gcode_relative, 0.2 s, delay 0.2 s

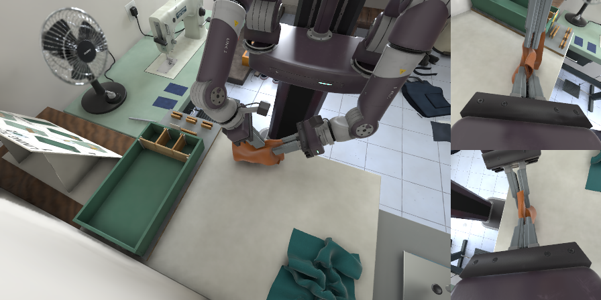R 450 -61 132, -21 52 -83, 93 37 -1, 3. L 427 -7 98, 33 -79 -51, -92 -39 0, 8. Base. Camera 814 15 657, -49 -25 -84, -39 92 -4

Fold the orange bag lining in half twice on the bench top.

T1 G91 G1 X17.1 Y7.3 Z-16.9 A0.0 B0.0 C0.0 S2.2
T2 G91 G1 X17.4 Y6.8 Z-17.4 A0.0 B0.0 C0.0 S7.2
